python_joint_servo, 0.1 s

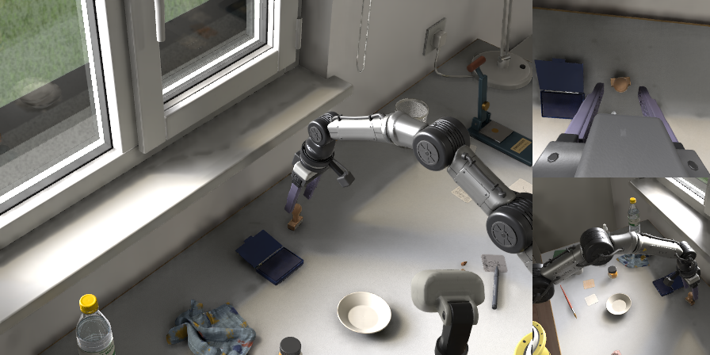R joints 4 57 4 60 1 46 -4, 653 -41 82, 24 0 -97, -1 -100 0, 52. Camera -242 1073 1405, 50 -56 -66, -74 -68 2
arm.servo_j([0.068, 0.999, 0.061, 1.040, 0.021, 0.794, -0.075])
arm.gripper.move(0.052)

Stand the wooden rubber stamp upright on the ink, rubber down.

arm.servo_j([0.067, 1.009, 0.063, 1.034, 0.020, 0.789, -0.074])
